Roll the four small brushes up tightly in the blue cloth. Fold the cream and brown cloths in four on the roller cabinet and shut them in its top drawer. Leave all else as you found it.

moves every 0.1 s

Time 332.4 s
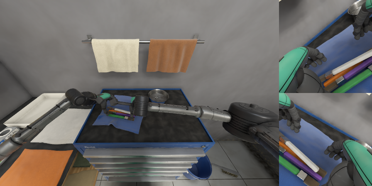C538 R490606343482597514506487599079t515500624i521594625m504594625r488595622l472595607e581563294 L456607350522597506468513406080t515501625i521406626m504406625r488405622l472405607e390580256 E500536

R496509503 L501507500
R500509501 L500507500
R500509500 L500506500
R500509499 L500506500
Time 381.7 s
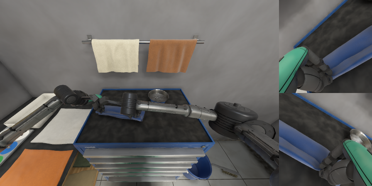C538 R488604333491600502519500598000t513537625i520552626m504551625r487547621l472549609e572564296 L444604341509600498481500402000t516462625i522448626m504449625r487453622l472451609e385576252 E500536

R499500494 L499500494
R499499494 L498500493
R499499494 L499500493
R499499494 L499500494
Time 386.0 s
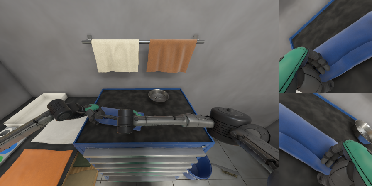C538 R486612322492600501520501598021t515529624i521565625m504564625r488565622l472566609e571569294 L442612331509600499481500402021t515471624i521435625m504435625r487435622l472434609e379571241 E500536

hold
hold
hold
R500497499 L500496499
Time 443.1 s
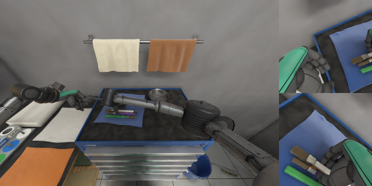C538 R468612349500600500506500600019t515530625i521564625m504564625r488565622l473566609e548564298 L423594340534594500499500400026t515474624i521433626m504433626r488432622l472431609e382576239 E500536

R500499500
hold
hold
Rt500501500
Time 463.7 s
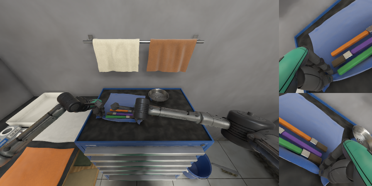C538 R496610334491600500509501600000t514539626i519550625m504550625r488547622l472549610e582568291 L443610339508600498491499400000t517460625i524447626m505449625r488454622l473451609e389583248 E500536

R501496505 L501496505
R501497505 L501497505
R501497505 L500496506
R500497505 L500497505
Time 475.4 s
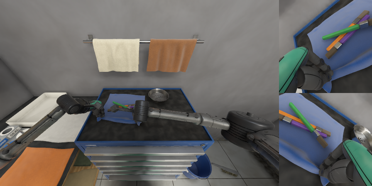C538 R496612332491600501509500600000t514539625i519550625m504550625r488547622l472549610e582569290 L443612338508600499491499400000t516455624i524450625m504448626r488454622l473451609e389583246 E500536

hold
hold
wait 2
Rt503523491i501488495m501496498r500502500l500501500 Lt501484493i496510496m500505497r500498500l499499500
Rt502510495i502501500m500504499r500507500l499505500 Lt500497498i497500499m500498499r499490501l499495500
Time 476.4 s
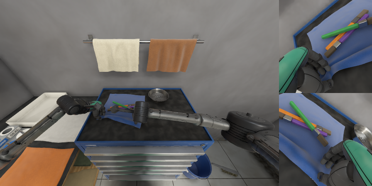C538 R496613332491600501509500600021t515529624i521565626m504564625r488562622l472566609e582569290 L443613338508600499491499400021t515471624i521435626m504435625r487437622l472434610e388583246 E500536

Rt500497500i500502499m500504500 Li499495498m500498500l501498499
Rr500503500 Li500499500
Rt500501500 Lt500499500i500502500
Lt500495500i500499501r500503500l500502500
Lt501491499i500501500m500501500
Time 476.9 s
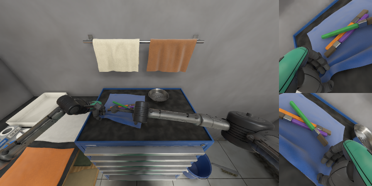C538 R496613332491600501509500600022t515528624i521565625m504566625r487566622l472568610e582569290 L443613338508600499491499400022t515471624i521433625m504434625r487435622l472433609e388583246 E500536

Lt501488497i500502499m500503499
Lt501492498i500503499r500502500l500502500
Lt500498500i500501500l500502500
Lt500503501
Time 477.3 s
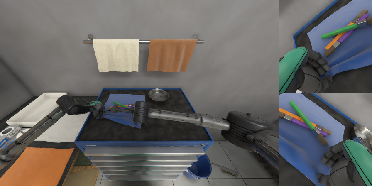C538 R496613332491600501509500600022t515528624i521565625m504566625r487566622l472568610e582569290 L443613338508600499491499400012t516463623i521435625m504437624r487438622l472437609e388583246 E500536

Lt499504502i500499501m500500501r500501500l500501500
Lt499504501i500499501l500501500
R500497499 L500497499r500501500l500501500
R500493498 L500495498501500499500m500501500r500502500l500502500
R500491498 L500493498
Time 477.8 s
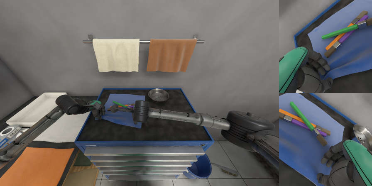C538 R496611331491600501509500600022t515528624i521565625m504566625r487566622l472568610e582569290 L443611337509600499491500400015t515466624i521434626m504437625r487440622l472438609e388583246 E500536

R500491499 L500493498
R500491501501500499500 L499493498t500506501i500501500m500497500r500494500l500494500
R499491505 L499493499
R498491509 L500492501
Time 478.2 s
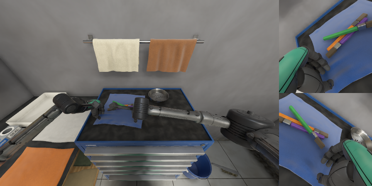C538 R496607333492600502509499600022t515528624i521565625m504566625r487566622l472568610e581568291 L443609337509600499491500400021t515471625i521435626m504435625r487435622l472433609e387582246 E500536

R497491512 L501490503t500502500
R497490514 L501489505
R497490515 L501489506
R497490515 L501489507
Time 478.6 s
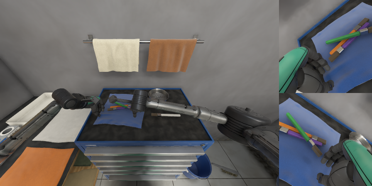C538 R495604338492600501509499600022t515528624i521565625m504566625r487566622l472568610e579566293 L443604339509600499491500400022t515472624i521435626m504435625r487434622l472433609e388582249 E500536

R497491515e495492505 L501489507
R498491514 L501488507
R498491514 L501489507
R498494509 L501493504
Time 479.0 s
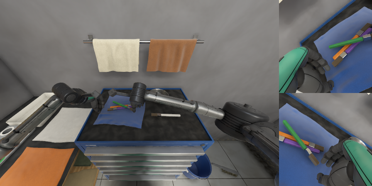C538 R494600344492600501509500600022t515528624i521565625m504566625r487566622l472568610e577563295 L443600342509600499491500400022t515472624i521435626m504435625r487434622l472433609e389581253 E500536

hold
R500499500 L500499500
hold
hold
hold
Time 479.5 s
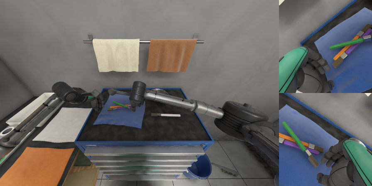C538 R493600344492600502509499600022t515528624i521565625m504566625r487566622l472568610e577563295 L443600342509600499491500400022t515472624i521435626m504435625r487434622l472433609e390581253 E500536

R506501503500499502500t500494500i500506500m500505500r500506500l500506500 L504500505500501501500t500505500i500495500m500495500r500495499l500495500
R511501507500499504500t500489500i500511500m500511500r500510500l500511500 L509500510500502501500
R515501509500499505500t500487500i500513500m500513500r500513500l500512500 L512499513500503501500
R515501509500499505500l500509499 L512500512500503501500r500498500
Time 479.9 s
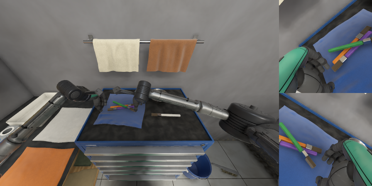C538 R497600347487599502508499600041t515519625i521575625m504575625r487575622l472578610e581564293 L446600345508600499488500401031t515476624i521430626m504430625r487430621l472428609e392582257 E500536

R515501509500499505500 L511500512501504502500
R514501509500499505500 L511500512501504501500
R513501509500499504500 L511499513501503501500
R514501509500499504500 L511499512500503501500
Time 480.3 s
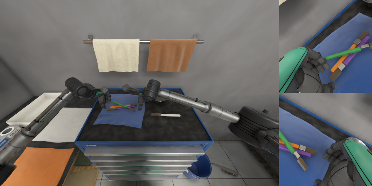C538 R502601350481598501507500600049t515515624i521579625m504580625r487579622l472582609e587564290 L450600350507600499483500401032t515477624i521430626m504430625r487429621l472428609e396583263 E500536

R514501509500500505500 L511500512500503501500
R514502509500500505500 L511501511500504501500
R511502509500499504500 L512501510501504501500
R509501509500499503500 L512502508501504502500
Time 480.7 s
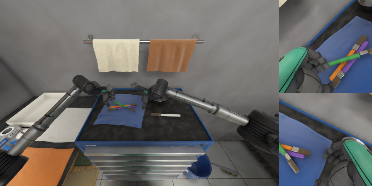C538 R507601354475597501506500600050t515515624i521579625m504580625r487580622l472582609e592565287 L455600355505600499478500402032t515477624i521430626m504430625r487429621l472428609e400583268 E500536

R506502509500500503500 L512503507501504502500
R505502509e503497499 L512504506501504502500
R504503509500500502500 L512504506501504501500
R504502509 L512503506501503501500
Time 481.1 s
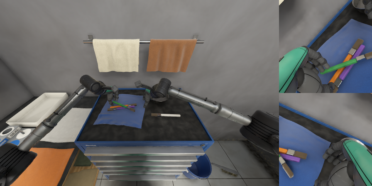C538 R509602358472596501506500600050t515515624i521579625m504580625r487580622l472582609e593564286 L460602358502600500473500404032t515477624i521430626m504430625r487429621l472428609e404584271 E500536

R504503509500500502500 L512504506500504501500
R503502509 L512503507500504501500
R503503509 L512504507501504501500
R503502509501500501500 L511504506501503501500
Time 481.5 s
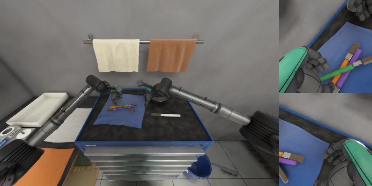C538 R511604361470595501506501600050t515515624i521579625m504580625r487580622l472582609e593565286 L465604360501600500468500405032t515477624i521430626m504430625r487429621l472428609e408584274 E500536

L507502504501502501500
R501500502 L503500501
hold
hold
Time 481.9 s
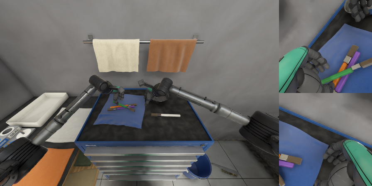C538 R511604363469595502506500600050t515515624i521579625m504580625r487580622l472582609e593565286 L466604361500600501466500406032t515477624i521430626m504430625r487429621l472428609e409584275 E500536

hold
L501503500500501500500
L501507500499503500500
L502509500499504500500
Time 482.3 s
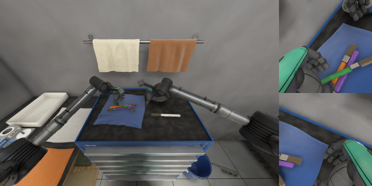C538 R511604363469595502506500600050t515515624i521579625m504580625r487580622l472582609e593565286 L466606361500600500464500407032t515477624i521430626m504430625r487429621l472428609e409584275 E500536

L501509501500504500500
L502509500500504500500
L501509500500503500500
L502509500500503500500
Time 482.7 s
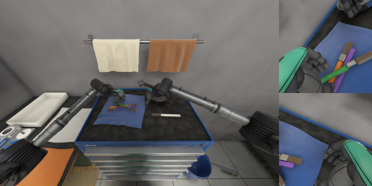C538 R511604363469595502506500600050t515515624i521579625m504580625r487580622l472582609e593565286 L467610362500600500459500409032t515477624i521430626m504430625r487429621l472428609e409585274 E500536

L501508500500503500500
L501505500
L500502500500501500500
hold
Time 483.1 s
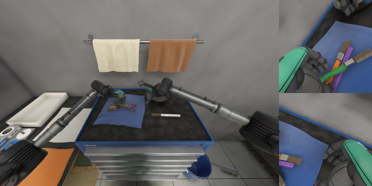C538 R511604363469595502506500600050t515515624i521579625m504580625r487580622l472582609e593565286 L467612362500600500457500410032t515477624i521430626m504430625r487429621l472428609e409585274 E500536

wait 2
Lt500494500i500506500m500505500r500504500l500505500
hold
Li500506500m500505500r500504500l500505500
Lt500495500i500506500m500505500r500504500l500506500
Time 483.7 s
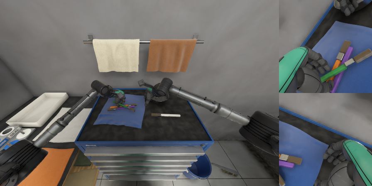C538 R511604363469595502506500600050t515515624i521579625m504580625r487580622l472582609e593565286 L468612362500600500456500410021t515471624i521436626m504434625r487433621l472432609e409585274 E500536

Lt500496500i500506500m500505500r500504500
Lt500496500i500506500m500505500r500504500l501506500
Lt500495500i500506500m500505500r500504500l501506500
Lt500495500i500506500m500505500r500504500l500506500
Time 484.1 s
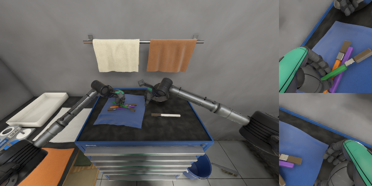C538 R511604363469595502506500600050t515515624i521579625m504580625r487580622l472582609e593565286 L467612362500600500456500410011t515467625i521442626m504440625r487438621l473440609e409585274 E500536

Lt500499500i500504500m500505500r500504500l500505500
Lt500498499i500503499m500501500r500505500l500506500
Lt501493498i500505498r500509500
Lt501487496i500506497m500501498
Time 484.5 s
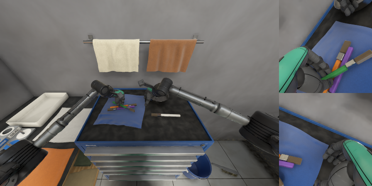C538 R511604363469595502506500600050t515515624i521579625m504580625r487580622l472582609e593565286 L467612362500600500456500410008t515467625i521444626m504443626r487444622l472447610e409585274 E500536

Lt501485495i499507497m500502498r501501500
Li499508497r501502499
Lt500487496
Lr500502499
